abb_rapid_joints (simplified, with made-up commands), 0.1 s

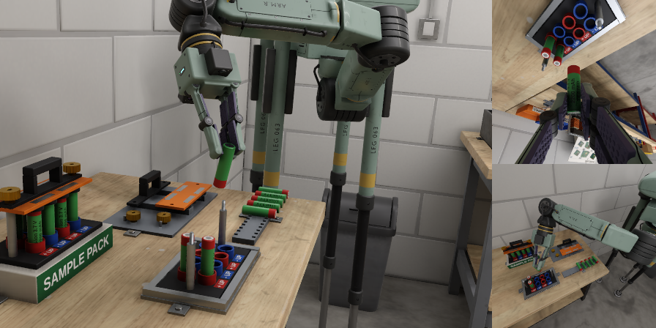R joints 1 116 91 81 102 99 76, 768 -350 994, 59 19 -79, -40 91 -8, 17. Torso joints 580. Base. Camera 1518 -431 1165, -96 15 -25, 14 99 6
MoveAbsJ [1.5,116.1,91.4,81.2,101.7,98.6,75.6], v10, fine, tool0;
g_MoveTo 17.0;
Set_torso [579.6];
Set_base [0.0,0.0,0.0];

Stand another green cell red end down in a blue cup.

MoveAbsJ [4.7,115.0,95.7,81.7,112.2,98.1,79.6], v200, fine, tool0;
g_MoveTo 9.5;
Set_base [0.0,0.1,0.0];
